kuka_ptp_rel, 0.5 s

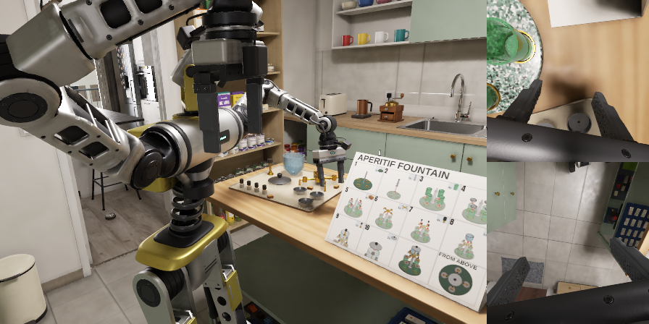R joints 159 54 -121 98 -48 113 -138, 330 -290 462, 0 0 -100, 0 100 0, 110. L joints 41 110 -63 117 -77 56 -38, 295 456 127, 15 -14 -98, -69 -72 -1, 69. Torso joints 480. Base. Camera 553 -680 555, -46 84 -29, 88 47 -5

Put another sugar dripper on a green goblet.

R: PTP_REL {A1 -0.08, A2 -0.04, A3 -0.02, A4 -0.10, A5 -0.04, A6 -0.02, A7 -0.08}
L: PTP_REL {A1 1.17, A2 9.63, A3 -22.00, A4 1.70, A5 4.99, A6 -15.05, A7 -26.30}
L: GRIP(72.6)
